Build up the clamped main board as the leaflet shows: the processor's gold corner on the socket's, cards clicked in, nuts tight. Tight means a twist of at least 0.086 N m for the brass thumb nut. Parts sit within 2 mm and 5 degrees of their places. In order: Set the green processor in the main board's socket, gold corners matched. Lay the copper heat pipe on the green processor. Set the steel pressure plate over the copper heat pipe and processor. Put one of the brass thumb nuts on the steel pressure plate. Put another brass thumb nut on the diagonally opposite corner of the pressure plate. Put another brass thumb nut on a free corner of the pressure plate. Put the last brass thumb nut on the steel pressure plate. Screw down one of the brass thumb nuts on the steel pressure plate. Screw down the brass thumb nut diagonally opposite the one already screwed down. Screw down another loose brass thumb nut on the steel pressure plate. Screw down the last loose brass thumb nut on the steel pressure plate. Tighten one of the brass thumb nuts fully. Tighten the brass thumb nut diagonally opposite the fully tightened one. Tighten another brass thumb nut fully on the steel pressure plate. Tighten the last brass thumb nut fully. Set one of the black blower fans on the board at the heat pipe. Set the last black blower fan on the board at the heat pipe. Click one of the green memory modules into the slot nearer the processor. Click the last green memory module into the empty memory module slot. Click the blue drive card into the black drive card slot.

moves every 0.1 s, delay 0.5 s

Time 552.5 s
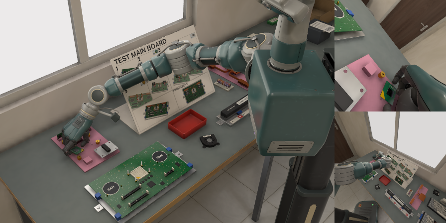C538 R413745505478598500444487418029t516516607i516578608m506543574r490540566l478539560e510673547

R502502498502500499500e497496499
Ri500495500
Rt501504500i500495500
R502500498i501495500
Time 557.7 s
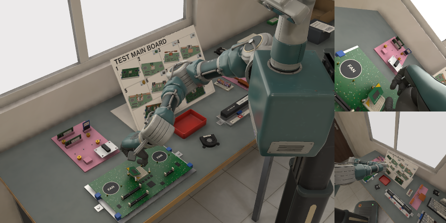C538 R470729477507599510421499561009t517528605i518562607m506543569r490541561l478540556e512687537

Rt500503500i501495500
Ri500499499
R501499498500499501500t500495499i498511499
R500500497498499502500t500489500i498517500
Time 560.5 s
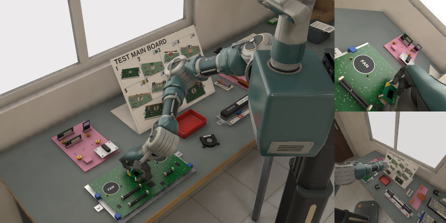C538 R470741472499600500418499557029t516516607i516577608m506543574r490540566l479539560e510684539

hold
hold
Rt501505500i501495500
hold
R501501500501500501500i501495500
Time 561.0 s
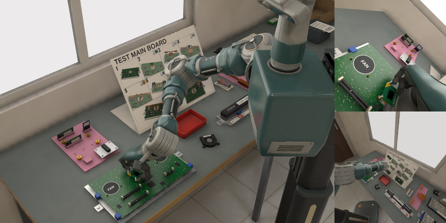C538 R469741473499600500418499557029t516516607i516577608m506543574r490540566l479539560e510684539

Rt501503500i501495500
Rt500503500i500495500
Ri499500500
Rt500499500i500498499l500500499
Rt500501499i501495498m500500497r500500497l500500497
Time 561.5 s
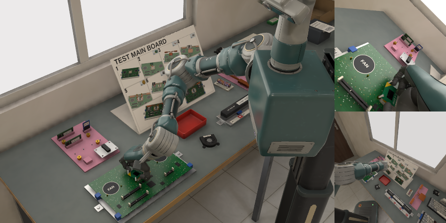C538 R469742473499600500418499557023t516520606i517573608m506543574r490540566l479539560e510684539

hold
Rt500503499i501494498m500500497r500500497
Rt500503500m500500497r500500497l501501498
Rm500500497r500500497l501501498
Rm500500497r500500497l501501498
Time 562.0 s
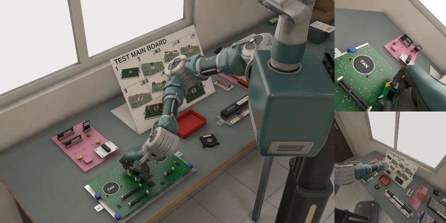C538 R469742473499600501418498557021t516522606i517571608m506543574r490540566l479539560e510684539

Rm500500497r500501497l500500498
R502499499
R502497499m500500497l500500498
R502495499
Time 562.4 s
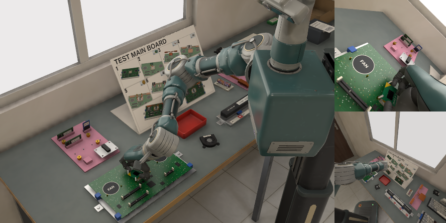C538 R469742473499600501418498557020t516522606i517571608m506543570r490540562l479540557e510684539

R502493499m500501498r499501499l500501499
R502492499t501503499
R501491500
R501491500
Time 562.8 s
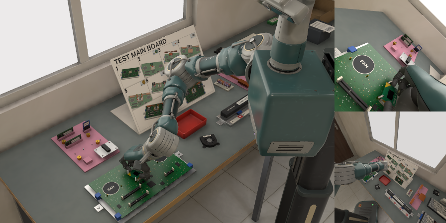C538 R469742473499600501418499557020t516522606i517571608m506544567r490541559l479540554e510684539

R501492500
R502495500
R502497500
hold
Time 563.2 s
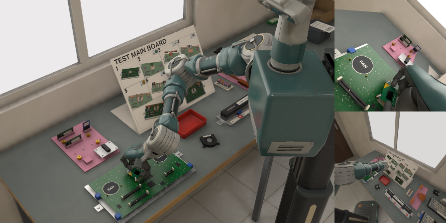C538 R470739473499600501418499557020t517522607i517570608m506544564r490542558l478541552e510683540

R501499499
hold
hold
R501499499500495500500
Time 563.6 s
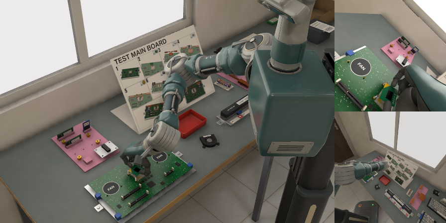C538 R470736473499600501418498557020t517522607i517570608m506545564r490542558l478541552e510682540

R502499499500490500500
R502499500500483500500
R503498500500477500500e507483521
R502498500500473500500
R502498499500473500500
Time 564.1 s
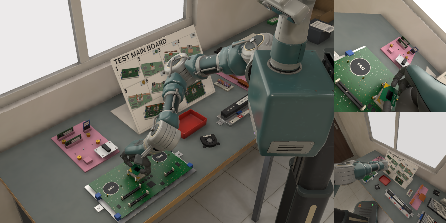C538 R470736473499600501417499556020t517522607i517570608m506545564r490542558l478541552e510682540

R502499499500473501500t499504498i501495499
R502500499499473501500e512480520
R501500499499472500500
R501499499500472500500
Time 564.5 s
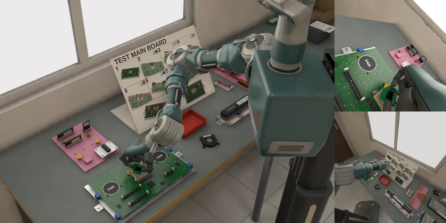C538 R471736474499600501405499532020t517522607i517570608m506545564r490542558l478541552e512678546

R501499499500473500500
R501499499499473500500
R501500499499473500500
R501500499500474500500e501480507
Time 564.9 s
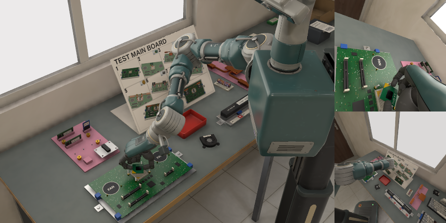C538 R471736474498600500400498493020t517522607i517570608m506545564r490542558l478541552e517671554

R501499498500480500500
R501499499500486501500
R502500499499493500500
hold
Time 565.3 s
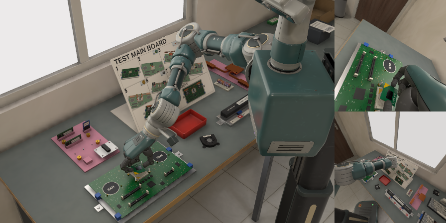C538 R471736474499600500411499454020t517523607i517570609m506545564r490542558l478541552e520663560

R501500499500500500500
hold
hold
hold
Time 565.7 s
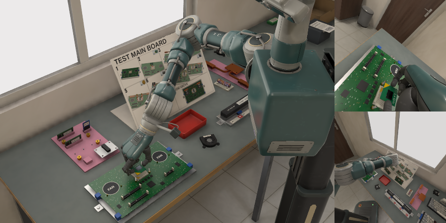C538 R472736474498600500426499433020t517523607i517570609m506545564r490542558l478541552e520657562

hold
R501501500500501500500
R501503500500502500500
R500505501500503500500
R500507501500503500500
R501508501500503500500
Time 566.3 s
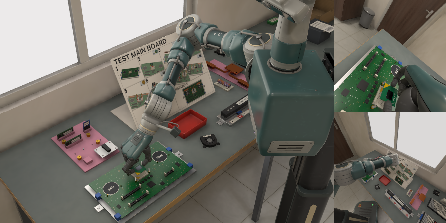C538 R471736474499600500426499432020t517523607i517570609m506545564r490542558l478541552e520657562

R501508500
R501507500501501500500
R501506499
R500504499
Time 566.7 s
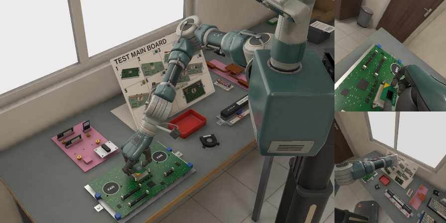C538 R471737474499600499424499434020t517523607i517570609m506545564r490542558l478541552e521658562

hold
hold
R501501499t500502499i500496499
Rt500501500i500499500
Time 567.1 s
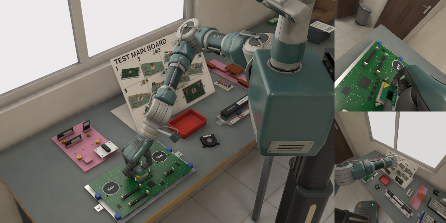C538 R472741475499600500423499436020t517523607i517570609m506545564r490542558l478541552e521660562

Rt500499500i500501500
Ri500502500
Rt500498499i500503500
Rt500497500i500504500
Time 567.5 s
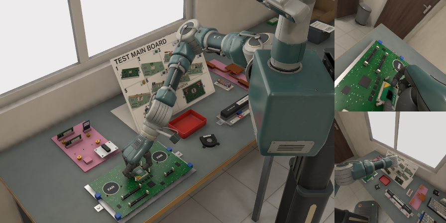C538 R471742475499600500423499436020t517522607i517570608m506545564r490542558l478541552e521661561

Rt499494500i499508500m500500502r500500501l500499501
Rt499496501m500498504r500499504
Rt499498501i499504500m500499509l501497503
Rt500499500i499500500m500500509l501498503
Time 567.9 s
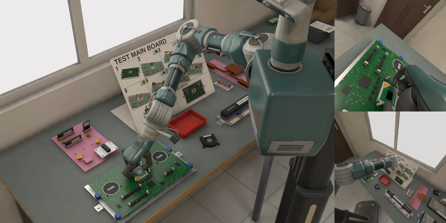C538 R471742475499600500423499436021t516521607i517571608m506544564r490542558l478541552e521661561

R500499499m500501508r500500502l501498503
R500495500m500501506r500500502l500500502
R500488500m500502505r500500502
R501476499t500501500m500501501r500500502l500500502
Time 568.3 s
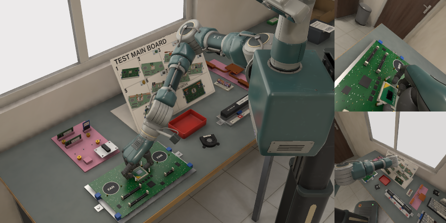C538 R472742475499600500423499436029t516516607i517578608m506543566r490541560l478540553e521661561

R501466498m500500498r500500502e501481506
R502467498m500499497r500500502e501482505
R501476499l501501501e502486505
R501487499m500500499e502493503
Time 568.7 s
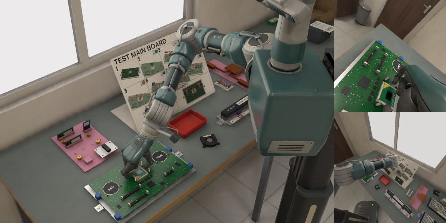C538 R471741475499600500423499436030t516516607i516578608m506543577r490541563l479538557e521661562

Re501496502
hold
hold
hold
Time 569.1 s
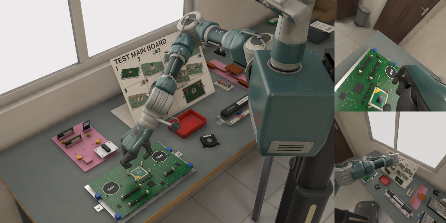C538 R471728475499600500423499436029t516517607i516578608m506544575r490541565l478538559e521654564

hold
B499499496
B496494486
B490488470
B485481454
B480476441
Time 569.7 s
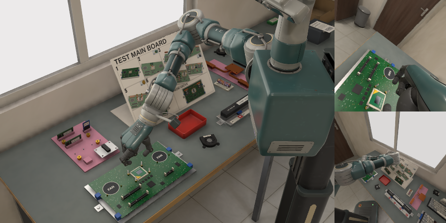C538 R471726475499600500423499436029t516517607i516578608m506544575r490541566l479539559e521653564

B478473432
B476472428
B476472427
B477473431
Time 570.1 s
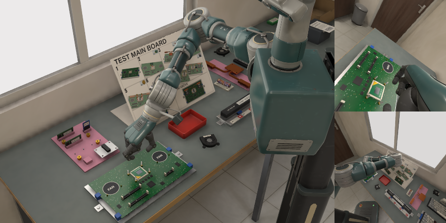C538 R475727484499600500419500441029t516517607i516578608m506544575r490541566l479539559e528653568

B479476437
B483480448
B488485462
B493491478
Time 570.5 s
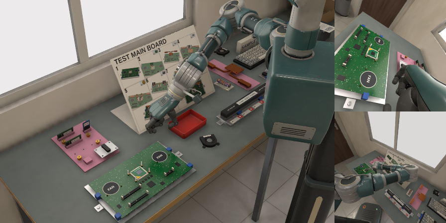C538 R494726515499600500409499458029t516517607i516578608m506544575r490541566l479539559e560652587

R498500499500500500500
R499500499
hold
hold
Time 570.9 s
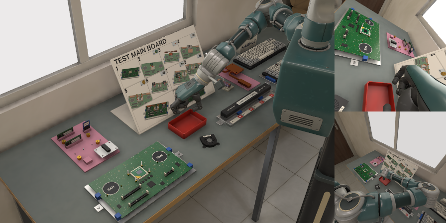C538 R515726538499600500403499474029t516517607i516578608m506544575r490541566l479539559e594653598

hold
R502499499
hold
hold
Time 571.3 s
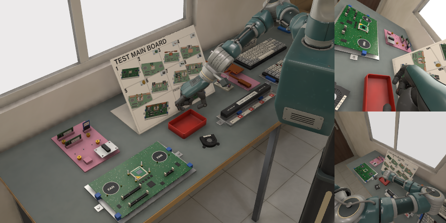C538 R518726541499600500403499476029t516517607i516578608m506544575r490541566l479539559e602653599

hold
Rt501499503i500502504m500500502
Rt502493510i501510512m499503517
Rt502483516i503520516m498518538
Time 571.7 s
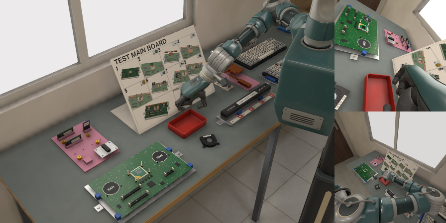C538 R518726541499600500403499477029t516517607i516578608m506544575r490541566l479539559e602653599

Rt498475513i507523511m499550546
Rt500479505i506513504m501553532
Rt498488500i505505501m502539511
Ri502502499m501521500
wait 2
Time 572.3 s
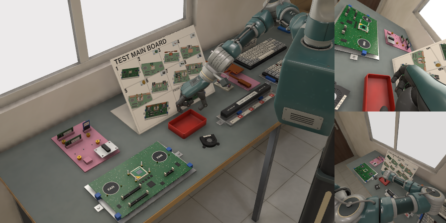C538 R518726541499600500403499477044t518509618i517590621m505547594r490541566l479539559e602653599

R504494505501502502500t500501500i501500500m500498500
R509488512502505505500t500504501i501498500m500495500
R517481524504510509500t500506501i500498500
R523477534505513512500t500508501i500500499m500495500
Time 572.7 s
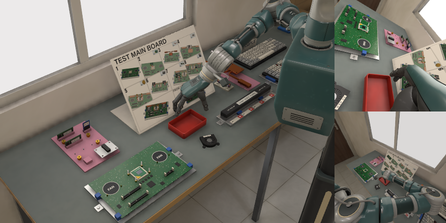C538 R518726541499600500403499477096t516488623i523604625m506601626r490541566l479539559e602653599

R528476542507515514500i500503498m500495500
R530479545508516513500i500504498
R530484547508516511500i500508498m500499500
R529488549507516509500t500506501i500505499m500498500r500500499l500500499
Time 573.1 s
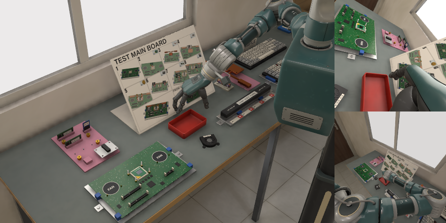C538 R519724544496600501402496480096t515490623i524599626m506604625r490541566l479539559e607652600

R529492550505516506500t499500500i501505498m500499500r500499500l500500501
R529495550503516503500i500499499l500500501
R529498550502516501500i500498499
R529500551501517500500t500499500i500501500m500499500e526488486
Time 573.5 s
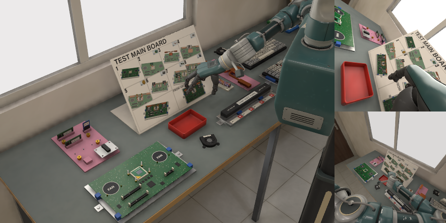C538 R530715561479597512402479499084t516497624i523595627m506598625r490541566l479539559e631647598

R529503551499516499500t500499500i500497500m501500500e521491486
R528506552497516498500i500497500e516493489
R528510552493516496500e509493493
R527512551489516494500e506494496
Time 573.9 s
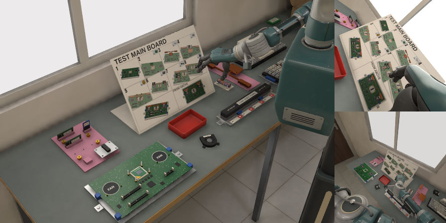C538 R542711583474593525407469519084t515499625i524600626m506597625r490540566l479539560e649639592

R525514549487516494500
R523517545487515494500
R519519538487513495500
R516520531488511496500
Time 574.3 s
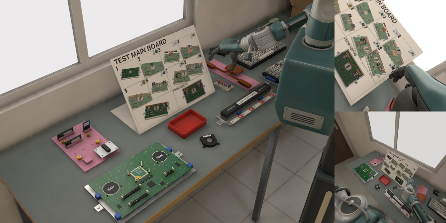C538 R554712605481594528414471541084t515497625i523597626m507596625r490540566l479539560e658635586

R511516521492508497500
R507511512495505498500
R504505504
hold
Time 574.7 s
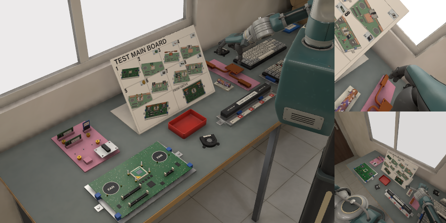C538 R565719626494599514424487564084t515497625i523596625m507596625r490540566l479539560e658633586

hold
hold
R500505497
R499513496
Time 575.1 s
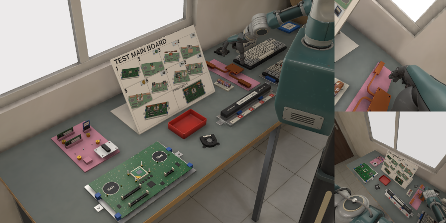C538 R571726636500600501432499573084t515497625i523596625m507596625r490540566l479539560e654635589

R499522496
R499527497
R500526498
R500520498
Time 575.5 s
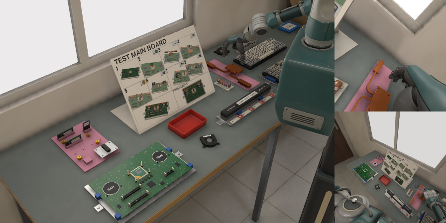C538 R571726636500600500432500574084t515497625i523596625m507596625r490540566l479539560e654635589

R500512499
R500507498
hold
hold
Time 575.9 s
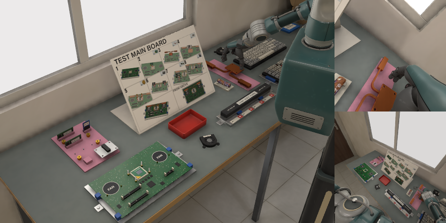C538 R571735635500600500432500573084t515497625i523596625m507596625r490540566l479539560e651638591

hold
Rt500504500i500495500m500495500
hold
Rt500504500i500495500m500495500
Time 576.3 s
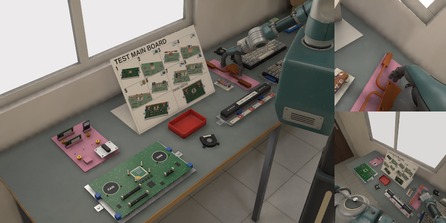C538 R570741635500600500432500573084t515497625i523596625m507596625r490540566l479539560e648640592

Rt500504500i500495500m500495500
Rt500504500i500495500m500495500
Ri500495500m500495500
Rt500498500i500499500m500499500
Rt501514500i500493500m499494499r500500499l500500499
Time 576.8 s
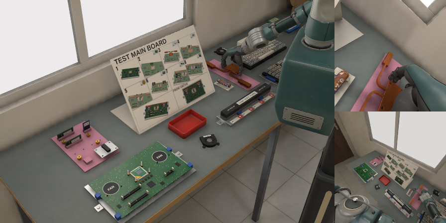C538 R570741635500600501432500573077t515500625i523592625m507593625r490540566l479539560e648640592

Rt502531498i499486500m499487498r500500497l500500497
Rt503543492i499480498m499481496l501500497
Rt502541493r500500497
Rt502541492i499478498m500479496r500500497l501501497
hold
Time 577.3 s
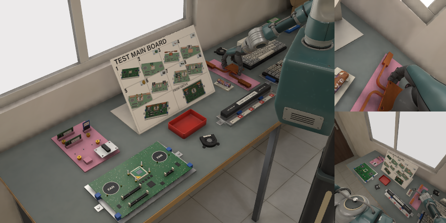C538 R570741635500600501432500573070t515502625i523587625m507588625r490540566l479539560e648640592

Rr500500497l500500498
Rr500501497l500500498
R501497499
R501494499t503541492r500501498l500501498
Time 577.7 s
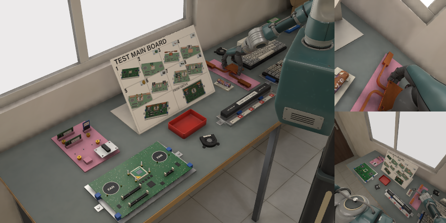C538 R571741635500600500432500573066t515506625i524587625m506587625r490540563l479539557e648640592

R500488499
R500481498
R500474498r500501499l500501499
R500468498
R500469498
